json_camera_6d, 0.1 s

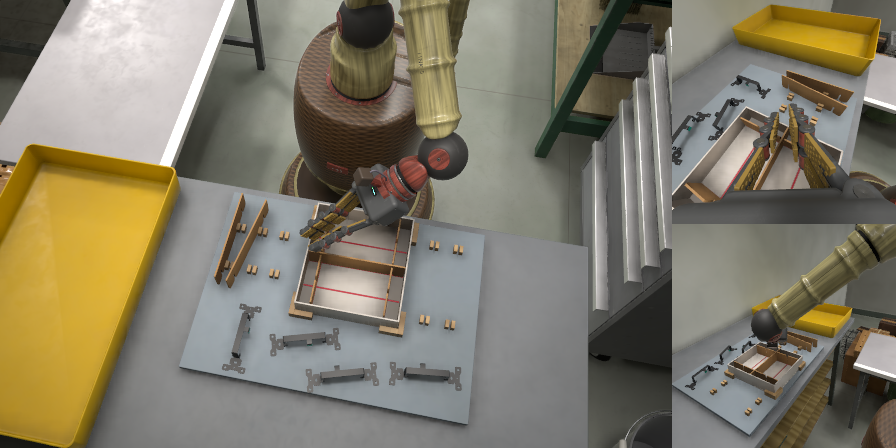R -35 25 1105, -76 50 42, -31 -84 44, 16. Base. Camera 1935, 0 -47 -88
{"arm": {"position": [-0.035, 0.025, 1.105], "rotation": [-0.569, -0.206, -0.796, -0.311, -0.842, 0.441], "gripper": 0.016}, "base": [0.000, 0.000, 0.000]}

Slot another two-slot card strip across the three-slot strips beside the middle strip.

{"arm": {"position": [-0.060, 0.020, 1.108], "rotation": [-0.532, -0.128, -0.837, -0.456, -0.789, 0.411], "gripper": 0.016}, "base": [0.000, 0.000, 0.000]}
